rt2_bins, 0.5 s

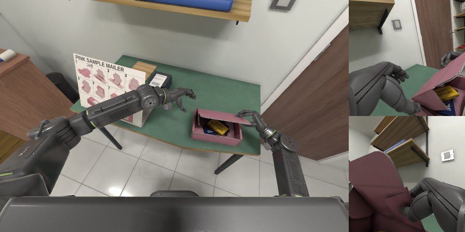R 466 -294 918, 45 78 -44, 72 -2 69, 1, tips 13 28 103, 18 42 105, 3 42 104, -10 42 101, -23 40 92. L 499 -66 973, -8 -58 -81, -76 56 -33, 59, tips 13 -4 104, 18 -75 106, 3 -75 105, -10 -75 102, -23 -74 92. Base. Head 0 56. Camera 121 -1 1439, 56 0 -83, 0 -100 0

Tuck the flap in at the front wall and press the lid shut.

0 128 128 128 128 128 128 253 128 128 128 128 128 128 128 126 128 128 128 128 128 128 128 120 97 150 167 132 189 69 128 128 128 128 128 128 128 128 128 128 128 128 128 128 128 128 128 128 128 128
